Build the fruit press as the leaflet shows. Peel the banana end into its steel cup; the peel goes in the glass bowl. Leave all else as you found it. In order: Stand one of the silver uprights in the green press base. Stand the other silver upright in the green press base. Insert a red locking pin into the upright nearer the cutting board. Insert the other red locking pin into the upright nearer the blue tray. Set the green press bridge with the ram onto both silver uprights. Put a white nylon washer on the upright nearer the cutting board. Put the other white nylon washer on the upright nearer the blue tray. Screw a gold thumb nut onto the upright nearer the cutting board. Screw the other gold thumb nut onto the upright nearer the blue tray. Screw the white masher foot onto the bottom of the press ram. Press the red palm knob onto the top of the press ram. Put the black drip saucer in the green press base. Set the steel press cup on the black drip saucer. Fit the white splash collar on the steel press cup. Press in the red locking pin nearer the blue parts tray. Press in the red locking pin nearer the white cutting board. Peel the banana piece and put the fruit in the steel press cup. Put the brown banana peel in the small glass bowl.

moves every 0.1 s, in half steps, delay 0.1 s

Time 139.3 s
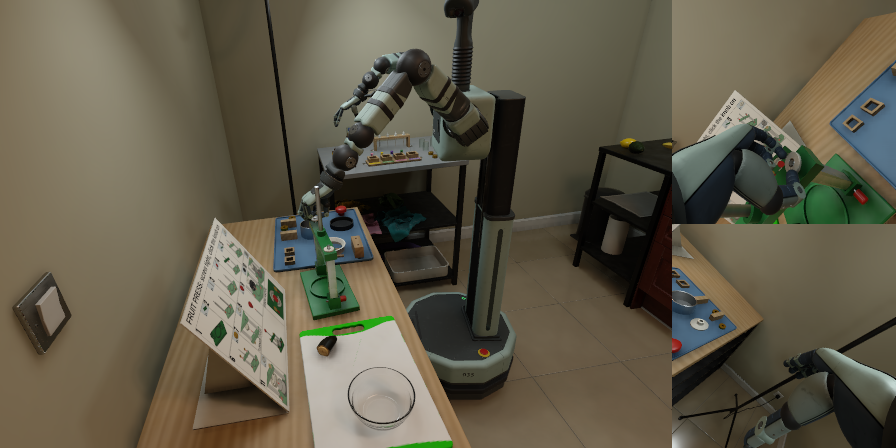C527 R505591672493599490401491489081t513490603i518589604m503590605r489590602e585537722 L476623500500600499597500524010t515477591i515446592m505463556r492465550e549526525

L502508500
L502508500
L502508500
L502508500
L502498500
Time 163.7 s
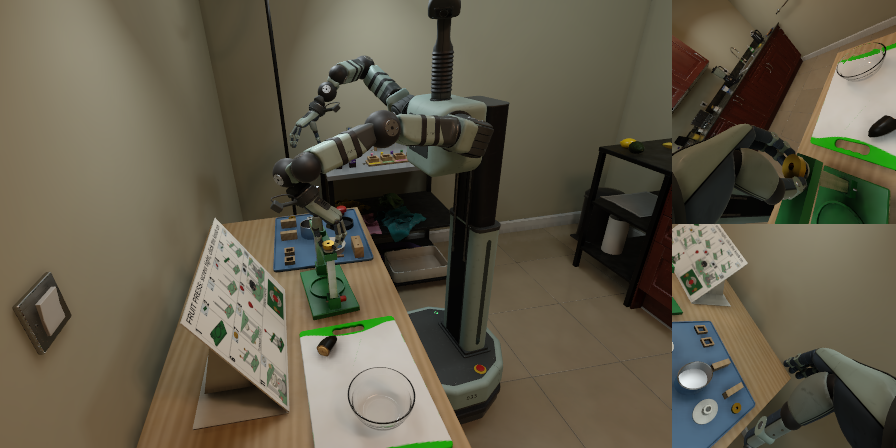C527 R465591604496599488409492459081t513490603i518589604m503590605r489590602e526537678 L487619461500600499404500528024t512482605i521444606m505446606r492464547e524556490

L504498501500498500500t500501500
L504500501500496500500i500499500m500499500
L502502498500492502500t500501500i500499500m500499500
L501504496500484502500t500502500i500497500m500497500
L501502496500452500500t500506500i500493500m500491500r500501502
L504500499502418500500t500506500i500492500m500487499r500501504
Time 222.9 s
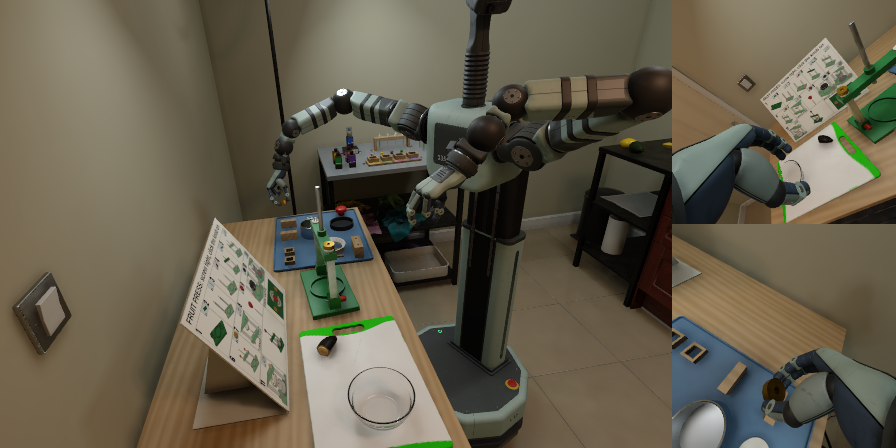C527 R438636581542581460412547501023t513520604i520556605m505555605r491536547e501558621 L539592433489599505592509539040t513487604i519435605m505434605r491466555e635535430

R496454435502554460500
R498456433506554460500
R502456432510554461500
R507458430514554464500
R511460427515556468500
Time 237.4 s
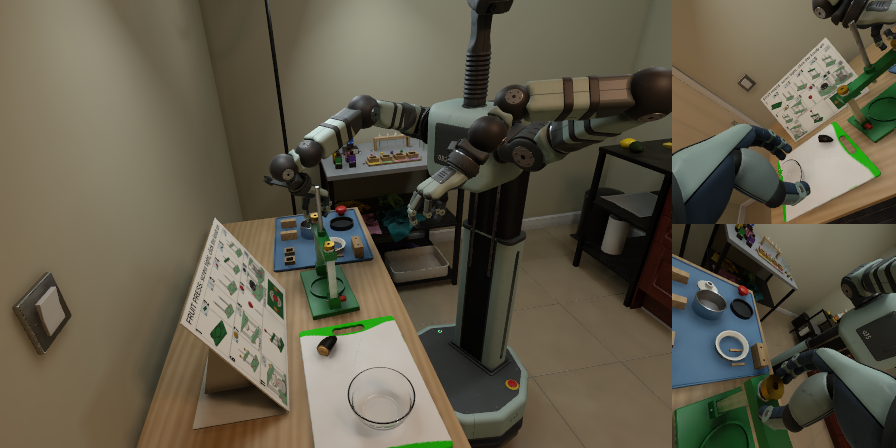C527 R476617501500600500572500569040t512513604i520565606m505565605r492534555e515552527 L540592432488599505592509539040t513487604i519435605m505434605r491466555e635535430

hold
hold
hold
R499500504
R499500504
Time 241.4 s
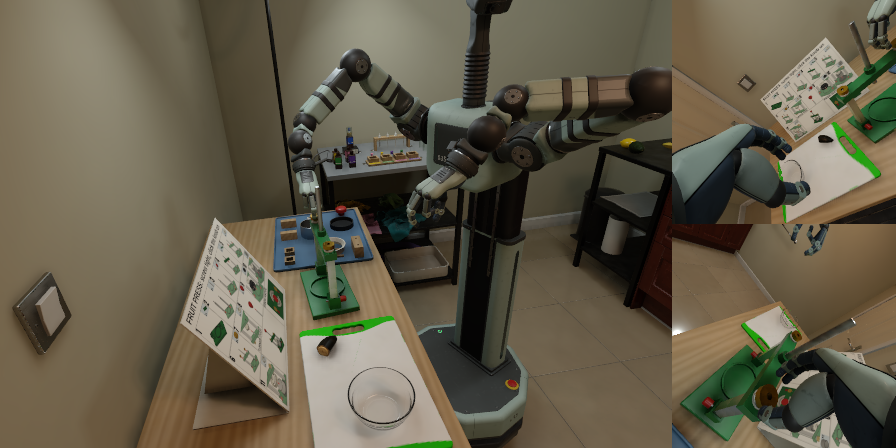C527 R476615501500600500534500406040t513512604i520565606m505565605r492534555e507529556 L540592432488599505592509539040t513487604i519435605m505434605r491466555e636535430

R502514500498408500500
R504508503500408498500
R501504504500414500500
R499500506500446502500t500501500
hold
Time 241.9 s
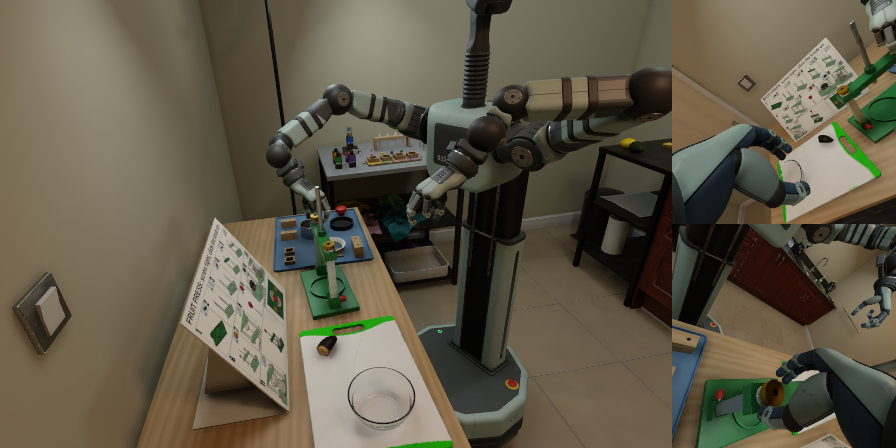C527 R476618500500600499591500458041t513512604i520565606m505565605r492534555e496552554 L539592432489599505592509539040t513487604i519435605m505434605r491466555e636535430

hold
hold
R504500503500500500500
R502500502
R499500504t500503500i500496500m500497500
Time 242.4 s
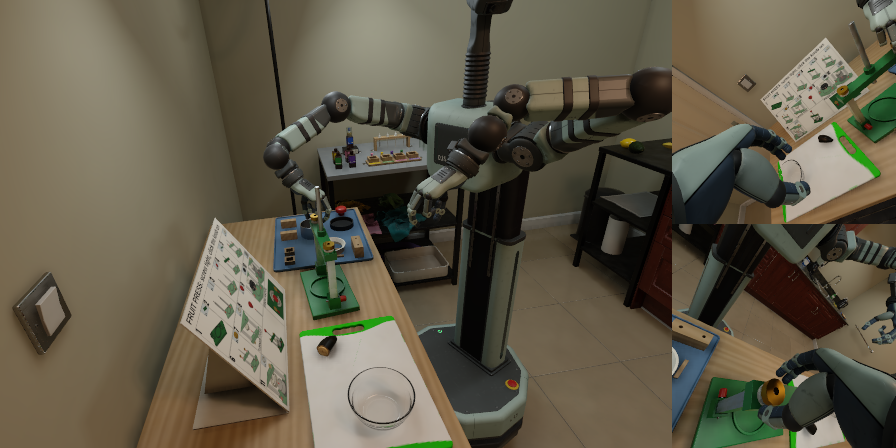C527 R476618501499600499592500462040t513513604i520565606m505565605r492534555e496552554 L540592432488599505592509539040t513487604i519435605m505434605r491466555e636535430

R497498508502502498500t500505500i500494500m500495500
hold
R501498506500502500500t500504500i500494500m500495500
R503498505500506500500t500504500i500494500m500495500
R504498503500510500500t500504500i500494500m500495500
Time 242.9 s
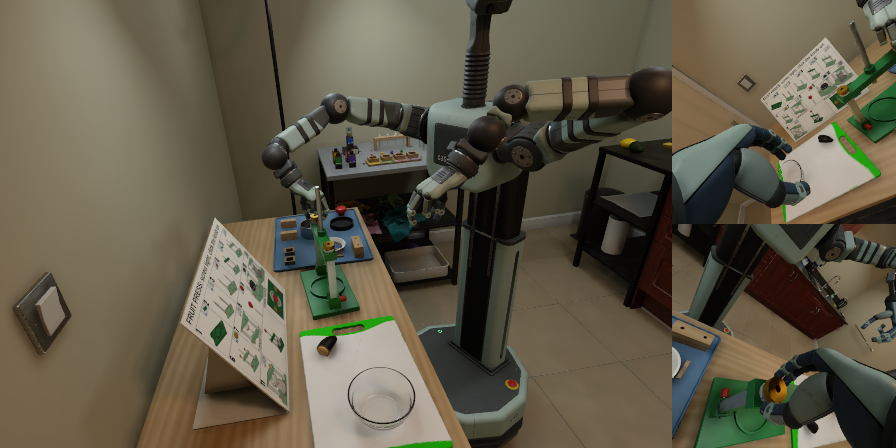C527 R475617502500600500592500460028t513518604i520559606m505559605r492534555e495552555 L540592432489599505592509539040t513487604i519435605m505434605r491466555e636535430

R504498501500532500500t500504500i500499499m500495500
R504500501500566500500t500499500m500495500
R502498502500594500500t500501500i500498500m500499500
R501498506500606502500t501507499i499494499m500499499
R501498506500612502500t502514497i499491498m500498498r500500498e562412503
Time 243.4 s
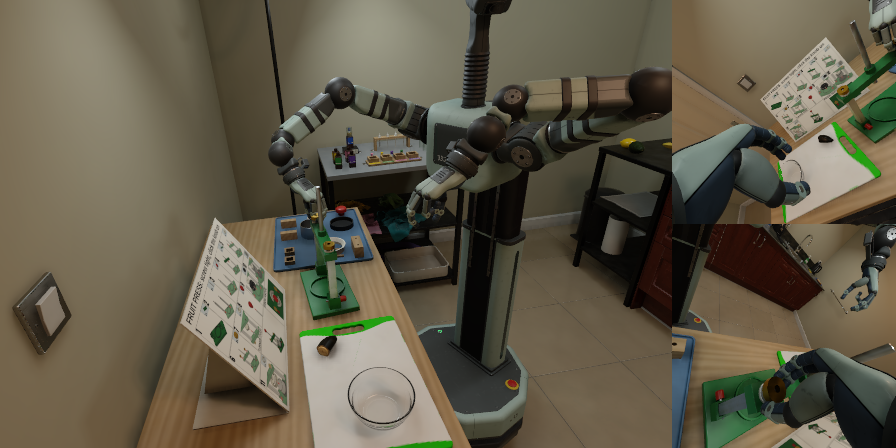C527 R475617501501600501552500415025t512518605i520556606m505555605r492534555e505534554 L540592432489599505592509539040t513487604i519435605m505434605r491466555e636535430

R501498504502614502500t503517496i499491498m500494498
R500498502502612502500m500494498r500500497
R500498502500612502500i499491498m499493498
R502498502500612502500r500500498
R502498502502612502500r500500498
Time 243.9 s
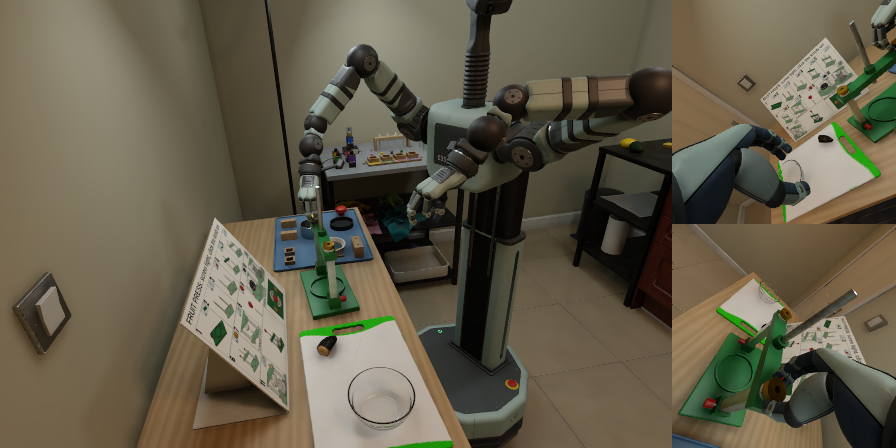C527 R475618502501600500455501411022t511520604i521556606m505554605r492534552e524518550 L540592432489599505592509539040t513487604i519435605m505434605r491466555e635535430

R502500500502612502500e563486457
R502500500500612502500t504515496i498490497m500495498r500500498e528498476
R502498500500612502500e503512478
R500498500500612500500r500501498e491530464
R502498498500598500500e481536463
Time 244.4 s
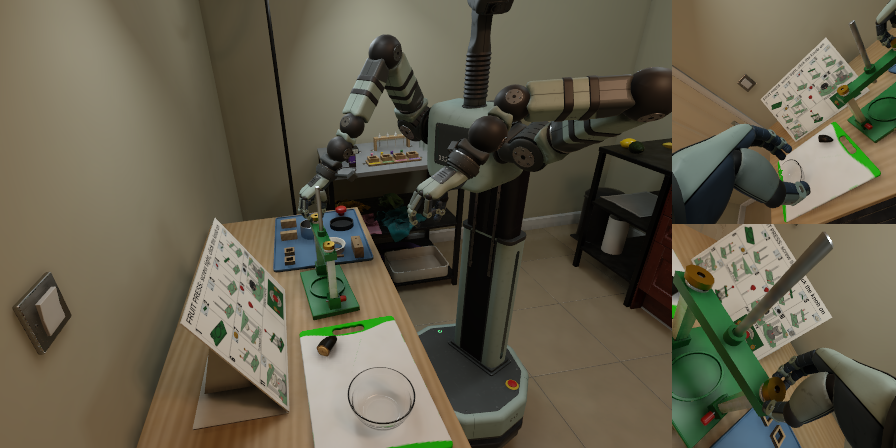C527 R475618502500600501402500479022t512520604i521556606m504553605r492534549e532518542 L540592432488599505592509539040t513487604i519435605m505434605r491466555e635535430

R504498499500558500500
hold
Rt504515496r500501499
hold
R502498500
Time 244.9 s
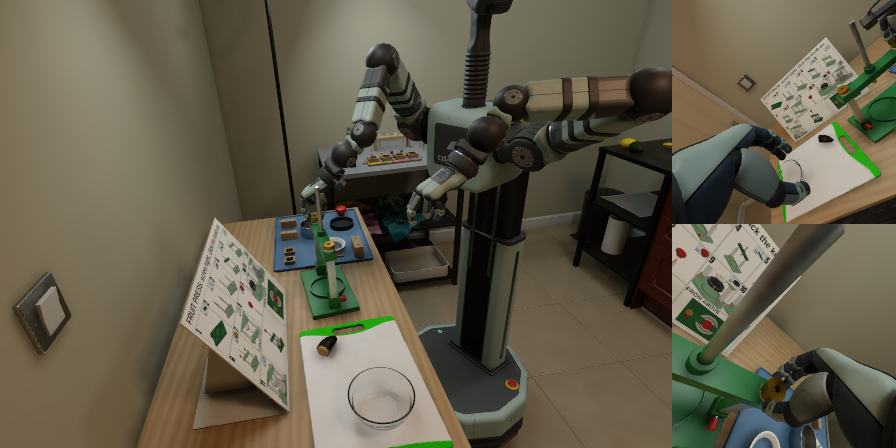C527 R475618502500600501401500514022t512520604i521556606m504553605r492535548e530521539 L540592432488599505592509539040t513487604i519435605m505434605r491466555e635535430

hold
R500498498
R500496498
hold
hold
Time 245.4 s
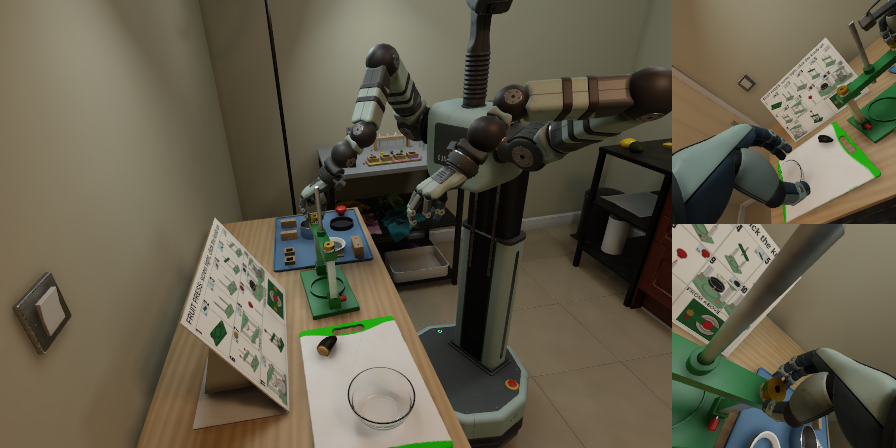C527 R475617502501600501401500514022t512521604i521556606m504554605r492536547e530521539 L540592432489599505592509539040t513487604i519435605m505434605r491466555e635535430

Rt504513497i498491497m501496498r500501499
R502498500500498500500t502505499i499496499m500498499r500501500
Rt500499500i500501500m499500500r500499500
R502498500500496500500m499500500r500499501
R502496500498492500500t500499500i500501500m500501500
R502498502498482500500
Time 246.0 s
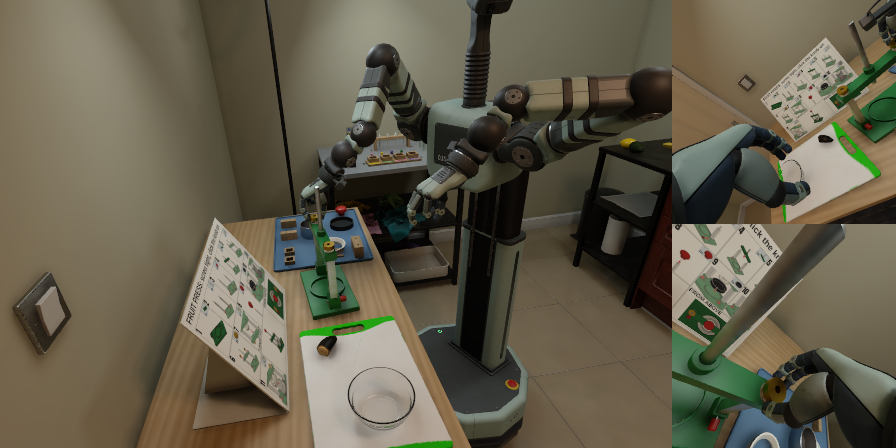C527 R475617501500600500400500510026t511518605i521558606m504556605r492535548e530521539 L540592432488599505592509539040t513487604i519435605m505434605r491466555e635535430

R502498502500446500500t500498500i500502500m501502500
R501500504500410500500t501494500i500506500m501507500r500500501
R501500504500392498500t501491499i499509499m501511499r500499504
R501500506498388498500t501494500i499506500m501508500r500498505
R501500504498388500500t501499500i499503500r500499505
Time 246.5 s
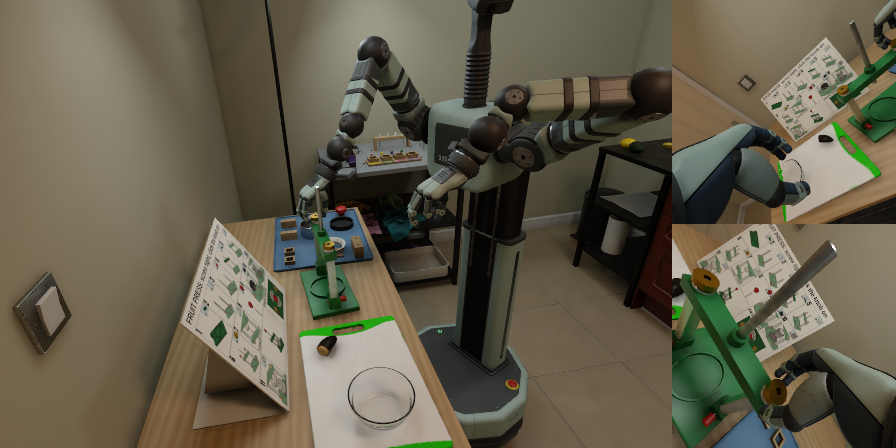C527 R475617501500600501419501441042t512511604i520565605m505565605r492534551e521516556 L540592432488599505592509539040t513487604i519435605m505434605r491466555e635535430

R502500502498388500500r500500504
R502500500498386500500t500502500
R502498500498386500500
R502498502498386500500m500499500
R502498502500386500500
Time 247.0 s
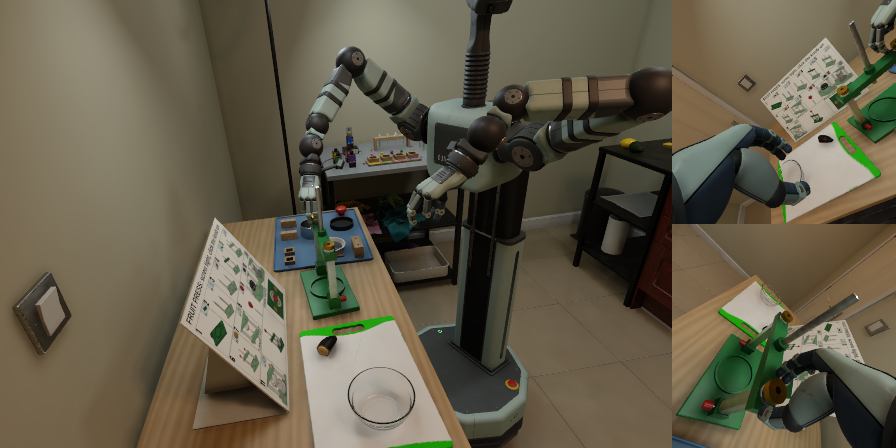C527 R475617501500600500507500400041t513513604i520566606m506566605r492534555e507525568 L540592432488599505592509539040t513487604i519435605m505434605r491466555e635535430

R502500502500386500500
R504500501500386498500
R504500501500386498500
R502498502500394500500
R501498506500434500500
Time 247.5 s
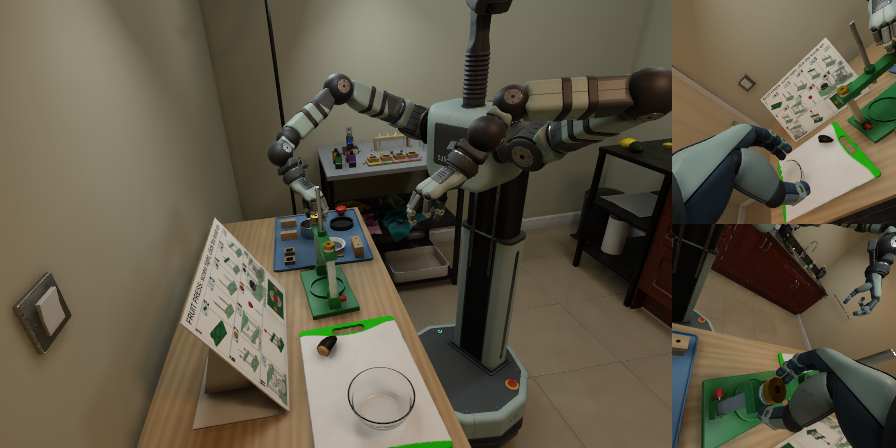C527 R475617501500600499588500452041t513513604i520566606m506565605r492534555e497544558 L539592432489599505592509539040t513487604i519435605m505434605r491466555e635535430

R503498507500474500500
hold
hold
hold
hold
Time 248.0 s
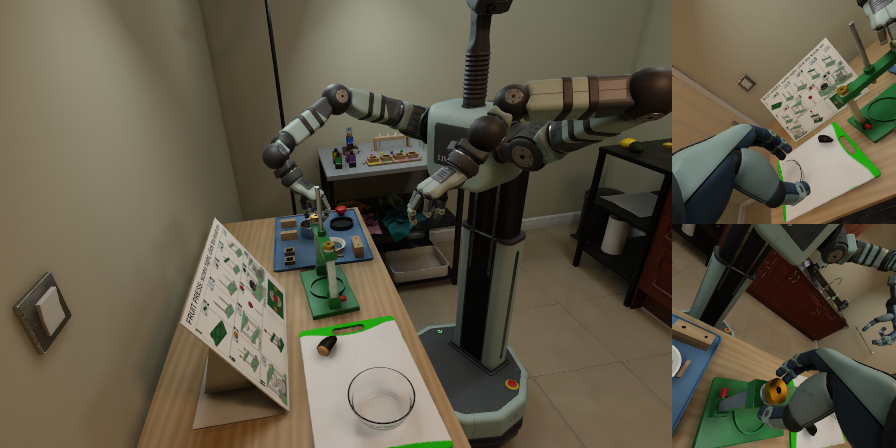C527 R475617501500600499593500462041t513513604i520566606m506565605r492534555e496547557 L540592432488599505592509539040t513487604i519435605m505434605r491466555e636535430

hold
R502500502
hold
hold
R502500502502502500500t500502500i500497500m500498500
Rt500505500i500494500m500495500
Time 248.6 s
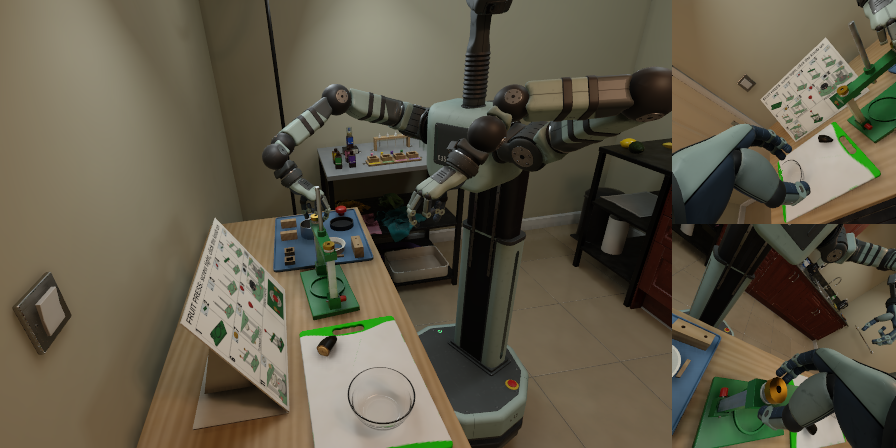C527 R475617501500600500592500462040t513513604i520565606m506565605r492534555e496547557 L540592432488599505592509539040t513487604i519435605m505434605r491466555e636535430

R500502500m500495500
R502500502500504500500t500504500i500494500m500495500
R502500502500508500500t500504500i500493500m500495500
R501498504500518500500t500504500i500493500m500495500
R501498504500552500500t500504500i500499499m500495500
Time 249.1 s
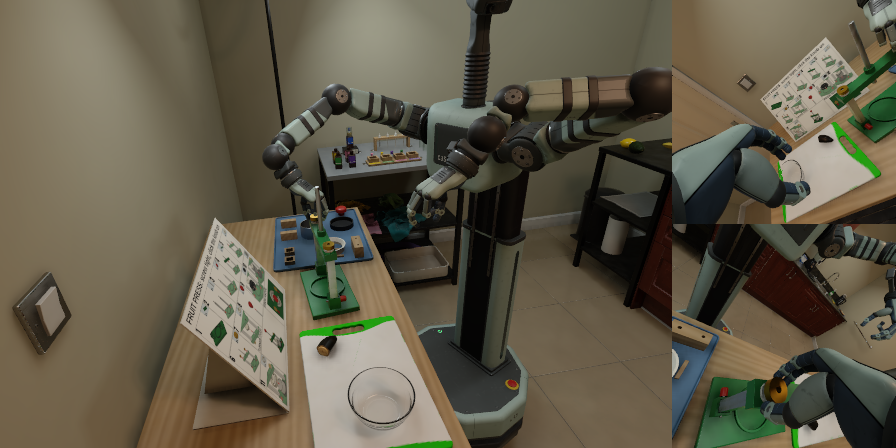C527 R475618501500600501590500456026t513518604i520557606m505557605r492534555e497546557 L540592432488599505592509539040t513487604i519435605m505434605r491466555e636535430

R501498504500590500500t500499500m500495500
R501498504500608502500t501501500i499496499m500499500e531424547
R501498504500612502500t501506499i499492499m500498499
R501498504500614502500t502513497i499491498m500497498r500500497
R502500502500612502500t502517496i499491498m499494497
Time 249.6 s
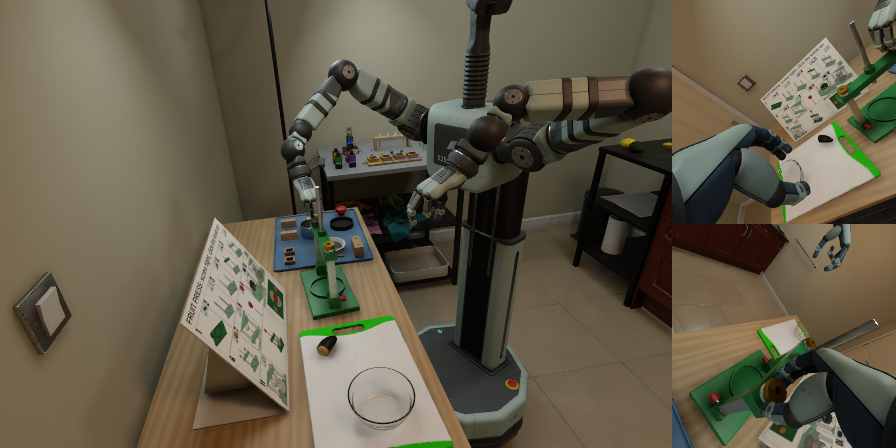C527 R475618501501600501519501402024t511519604i520555606m506555605r492534554e505528568 L540592432488599505592509539040t513487604i519435605m505434605r491466555e636535430

R500500502500612502500
R502498500502612502500r500500498
R502498500502612502500t504515497r500500498
R502498500500612502500r500500498
R500498500500614502500
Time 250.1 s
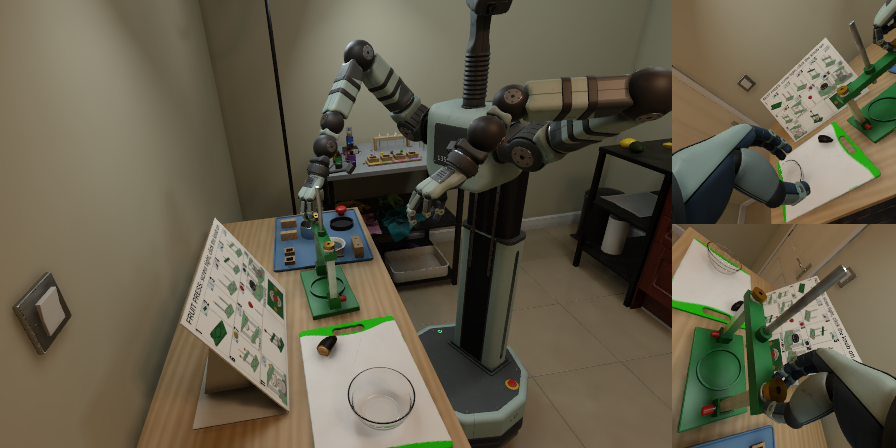C527 R475618502501600501428501431022t511520604i521555606m505554605r492534551e519517559 L540592432489599505592509539040t513487604i519435605m505434605r491466555e635535430

R500498500500608502500r500500498
R500498498500582502500
R502498498500556502500
R502498500500542500500t504514496i498490497r500501498
R502498500500538500500
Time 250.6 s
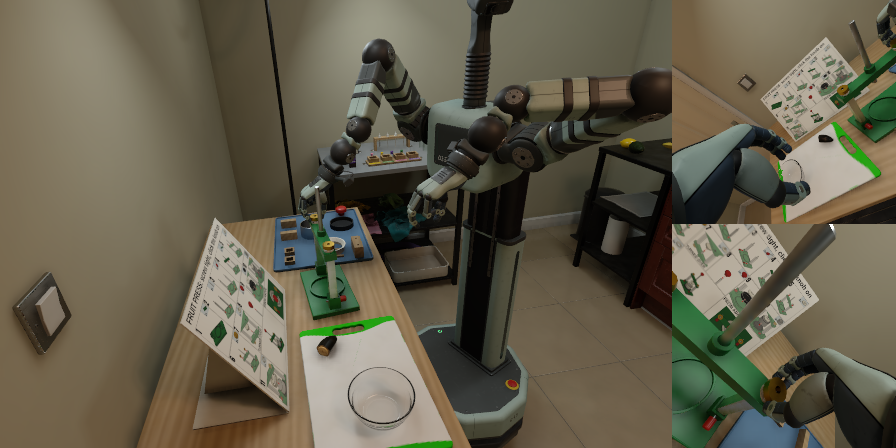C527 R475618502500600500400500491022t511520604i521555606m504554605r492534548e528519543 L540592432489599505592509539040t513487604i519435605m505434605r491466555e635535430

R502498498500538500500t504512497i498491498m501496499
R502498498500534500500r500501499
R502498500500522500500t504513497
R502498500t504514497i498490497m500495498
hold
